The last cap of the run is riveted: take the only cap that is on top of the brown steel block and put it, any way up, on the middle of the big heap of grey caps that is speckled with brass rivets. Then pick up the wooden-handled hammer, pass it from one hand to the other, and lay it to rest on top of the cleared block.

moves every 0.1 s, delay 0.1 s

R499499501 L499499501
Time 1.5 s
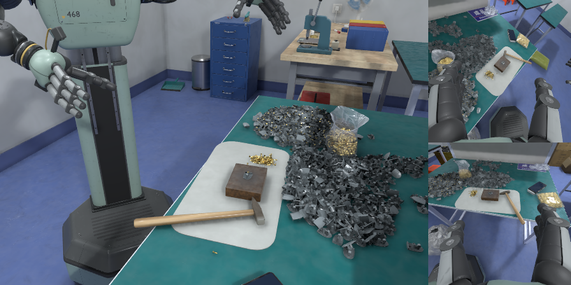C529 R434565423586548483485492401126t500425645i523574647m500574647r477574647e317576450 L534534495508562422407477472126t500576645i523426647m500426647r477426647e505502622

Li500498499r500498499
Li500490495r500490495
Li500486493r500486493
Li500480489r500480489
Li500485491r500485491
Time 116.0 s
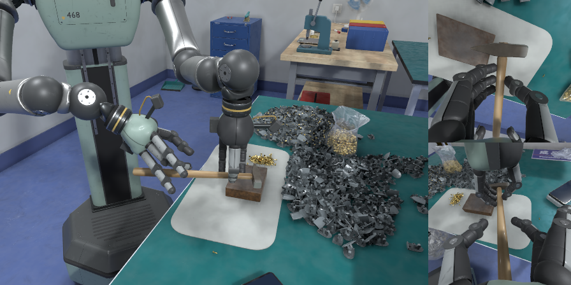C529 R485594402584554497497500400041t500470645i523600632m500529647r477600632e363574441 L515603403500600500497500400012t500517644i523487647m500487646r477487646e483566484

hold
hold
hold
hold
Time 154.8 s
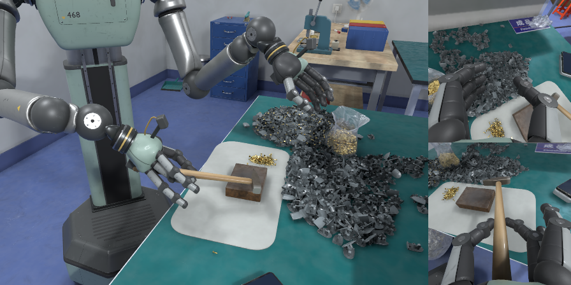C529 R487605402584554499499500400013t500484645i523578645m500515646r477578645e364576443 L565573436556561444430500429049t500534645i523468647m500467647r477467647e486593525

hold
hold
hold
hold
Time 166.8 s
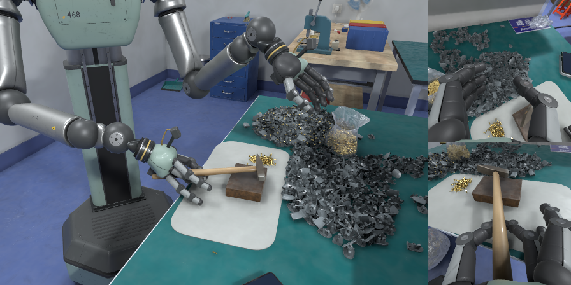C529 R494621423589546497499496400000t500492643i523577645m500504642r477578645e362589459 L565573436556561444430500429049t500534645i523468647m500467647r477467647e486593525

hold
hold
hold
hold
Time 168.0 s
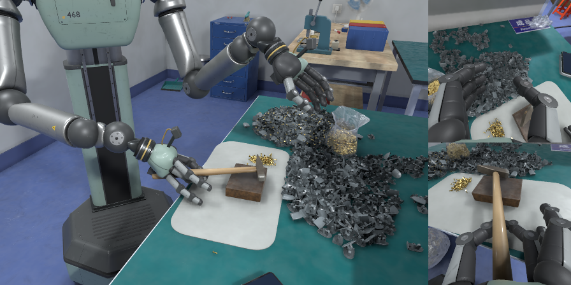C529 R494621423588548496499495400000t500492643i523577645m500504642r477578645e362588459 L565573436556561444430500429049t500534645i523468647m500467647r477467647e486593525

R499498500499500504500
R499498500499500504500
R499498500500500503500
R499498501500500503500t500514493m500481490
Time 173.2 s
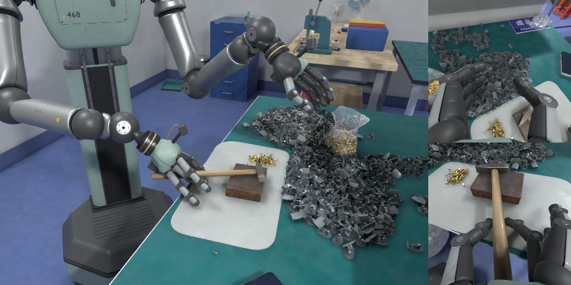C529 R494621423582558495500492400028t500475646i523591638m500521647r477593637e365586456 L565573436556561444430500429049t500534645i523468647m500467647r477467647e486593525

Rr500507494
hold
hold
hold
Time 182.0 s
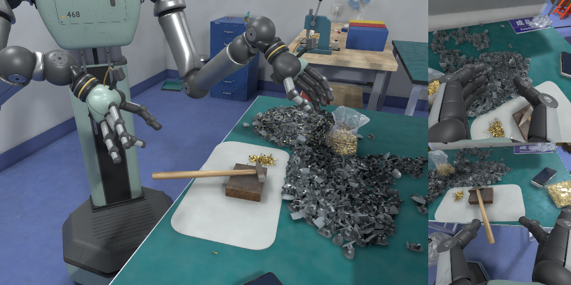C529 R463584413580557480475500403069t500456645i523602630m500543647r477602629e347583449 L565573436556561444430500429049t500534645i523468647m500467647r477467647e486593525

hold
hold
hold
hold
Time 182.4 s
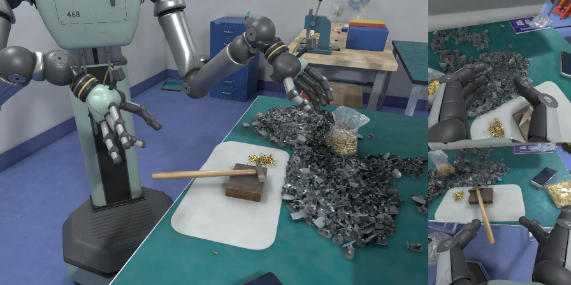C529 R463584413580557480475500403069t500456645i523602630m500543647r477602629e347583449 L565573436556561444430500429049t500534645i523468647m500467647r477467647e486593525

hold
hold
hold
hold
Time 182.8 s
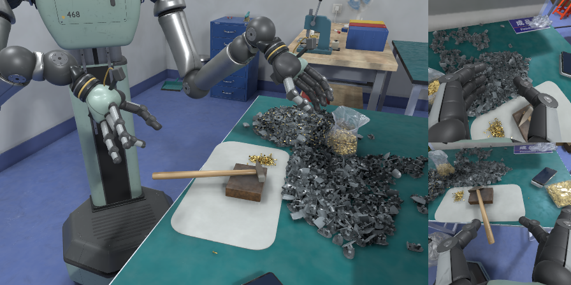C529 R463584413580557480475500403069t500456645i523602630m500543647r477602629e347583449 L565573436556561444430500429049t500534645i523468647m500467647r477467647e486593525

hold
hold
hold
hold
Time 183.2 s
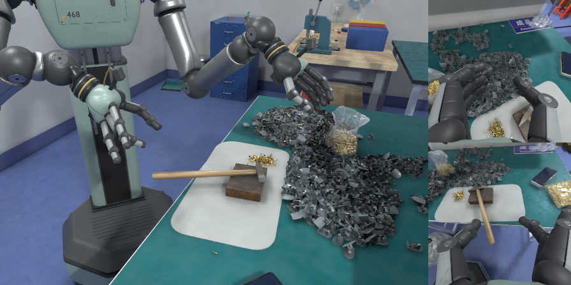C529 R463584413580557480475500403069t500456645i523602630m500543647r477602629e347583449 L565573436556561444430500429049t500534645i523468647m500467647r477467647e486593525

hold
hold
hold
hold
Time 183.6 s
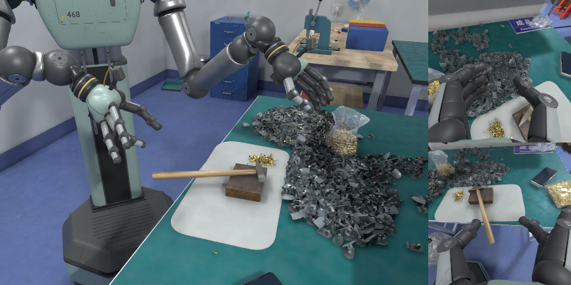C529 R463584413580557480475500403069t500456645i523602630m500543647r477602629e347583449 L565573436556561444430500429049t500534645i523468647m500467647r477467647e486593525

hold
hold
hold
hold
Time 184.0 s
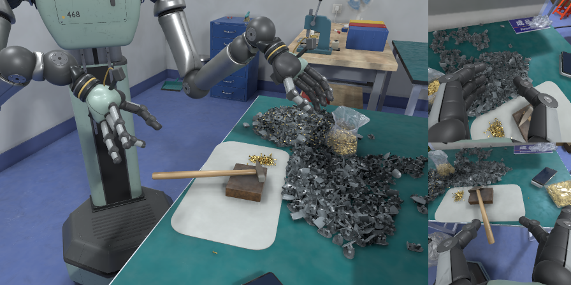C529 R463584413580557480475500403069t500456645i523602630m500543647r477602629e347583449 L565573436556561444430500429049t500534645i523468647m500467647r477467647e486593525

hold
hold
hold
hold
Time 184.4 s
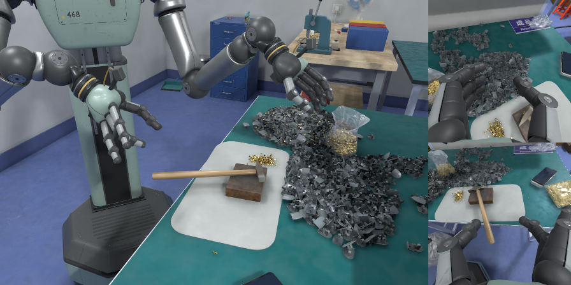C529 R463584413580557480475500403069t500456645i523602630m500543647r477602629e347583449 L565573436556561444430500429049t500534645i523468647m500467647r477467647e486593525

hold
hold
hold
hold
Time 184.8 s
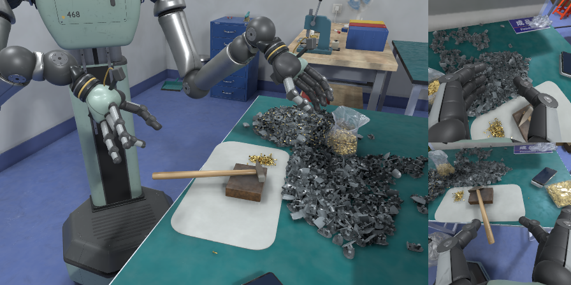C529 R463584413580557480475500403069t500456645i523602630m500543647r477602629e347583449 L565573436556561444430500429049t500534645i523468647m500467647r477467647e486593525

hold
hold
hold
hold
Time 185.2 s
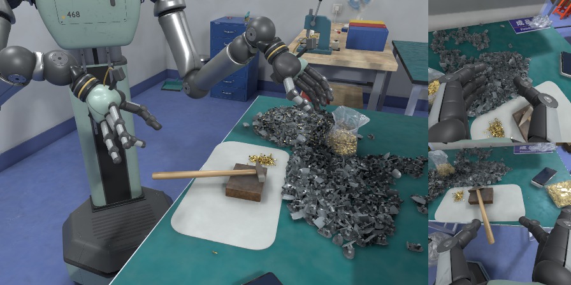C529 R463584413580557480475500403069t500456645i523602630m500543647r477602629e347583449 L565573436556561444430500429049t500534645i523468647m500467647r477467647e486593525

hold
hold
hold
hold
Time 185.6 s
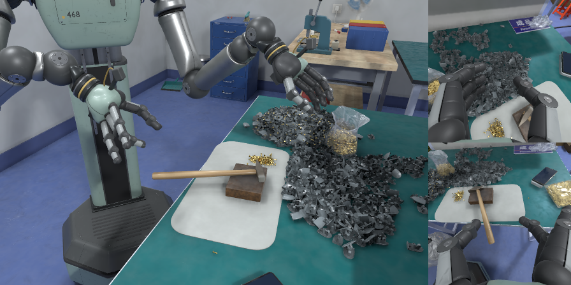C529 R463584413580557480475500403069t500456645i523602630m500543647r477602629e347583449 L565573436556561444430500429049t500534645i523468647m500467647r477467647e486593525

hold
hold
hold
hold
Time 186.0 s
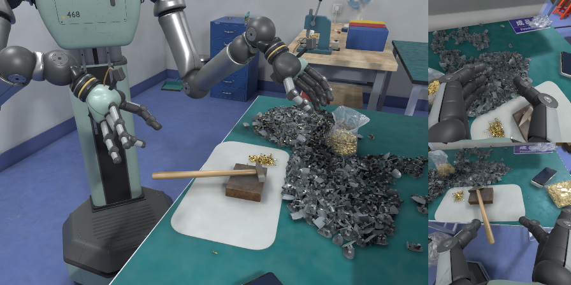C529 R463584413580557480475500403069t500456645i523602630m500543647r477602629e347583449 L565573436556561444430500429049t500534645i523468647m500467647r477467647e486593525

hold
hold
hold
hold
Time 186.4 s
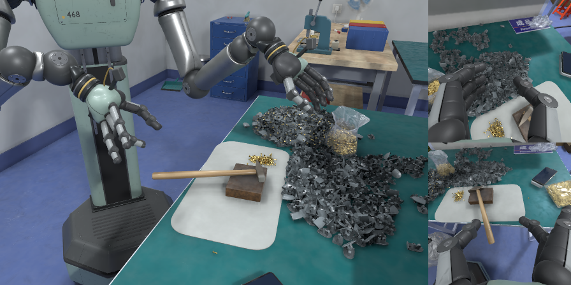C529 R463584413580557480475500403069t500456645i523602630m500543647r477602629e347583449 L565573436556561444430500429049t500534645i523468647m500467647r477467647e486593525

hold
hold
hold
hold
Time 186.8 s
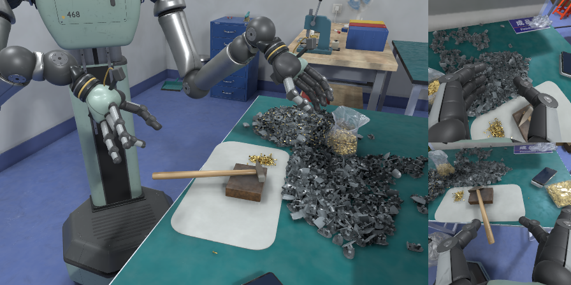C529 R463584413580557480475500403069t500456645i523602630m500543647r477602629e347583449 L565573436556561444430500429049t500534645i523468647m500467647r477467647e486593525

hold
hold
hold
hold
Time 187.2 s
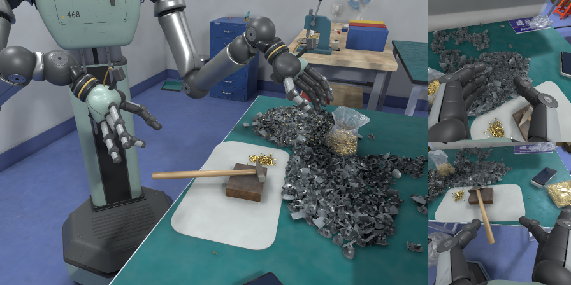C529 R463584413580557480475500403069t500456645i523602630m500543647r477602629e347583449 L565573436556561444430500429049t500534645i523468647m500467647r477467647e486593525

hold
hold
hold
hold
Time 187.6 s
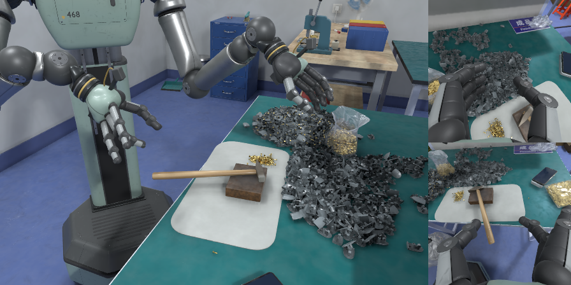C529 R463584413580557480475500403069t500456645i523602630m500543647r477602629e347583449 L565573436556561444430500429049t500534645i523468647m500467647r477467647e486593525

hold
hold
hold
hold
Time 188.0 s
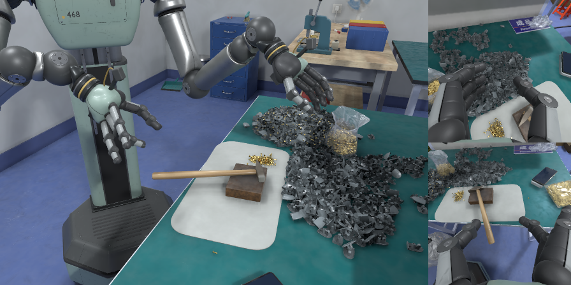C529 R463584413580557480475500403069t500456645i523602630m500543647r477602629e347583449 L565573436556561444430500429049t500534645i523468647m500467647r477467647e486593525

hold
hold
hold
hold
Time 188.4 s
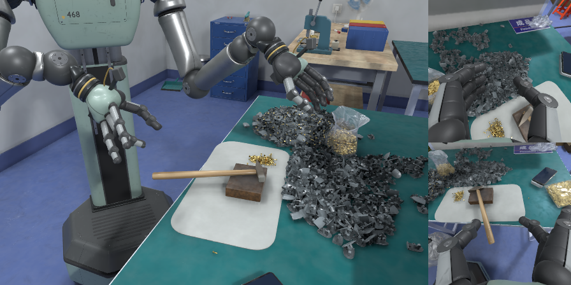C529 R463584413580557480475500403069t500456645i523602630m500543647r477602629e347583449 L565573436556561444430500429049t500534645i523468647m500467647r477467647e486593525

hold
hold
hold
hold
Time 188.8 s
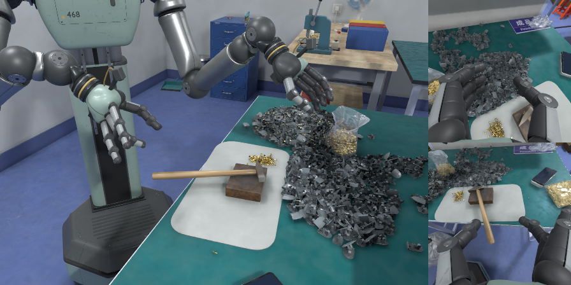C529 R463584413580557480475500403069t500456645i523602630m500543647r477602629e347583449 L565573436556561444430500429049t500534645i523468647m500467647r477467647e486593525

hold
hold
hold
hold
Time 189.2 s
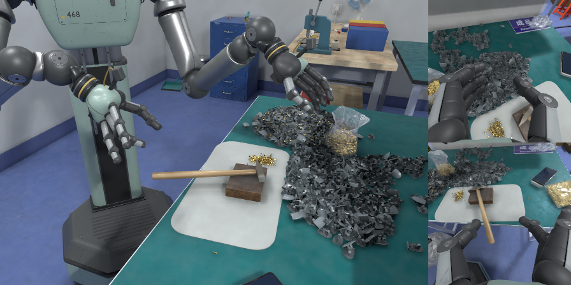C529 R463584413580557480475500403069t500456645i523602630m500543647r477602629e347583449 L565573436556561444430500429049t500534645i523468647m500467647r477467647e486593525

hold
hold
hold
hold
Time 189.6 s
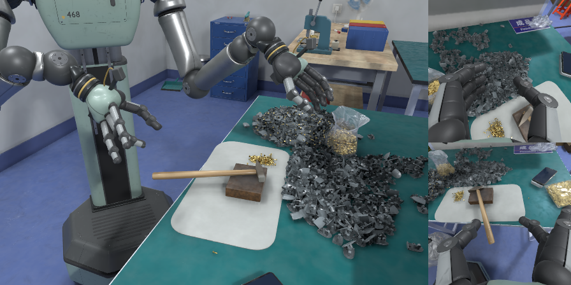C529 R463584413580557480475500403069t500456645i523602630m500543647r477602629e347583449 L565573436556561444430500429049t500534645i523468647m500467647r477467647e486593525

hold
hold
hold
hold
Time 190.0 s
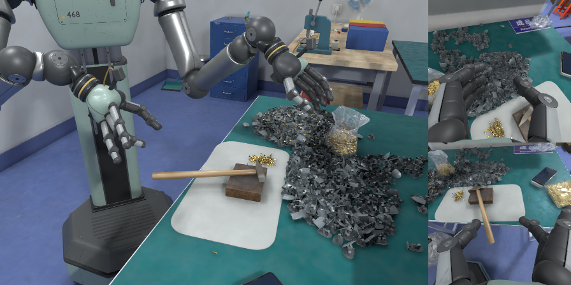C529 R463584413580557480475500403069t500456645i523602630m500543647r477602629e347583449 L565573436556561444430500429049t500534645i523468647m500467647r477467647e486593525

hold
hold
hold
hold
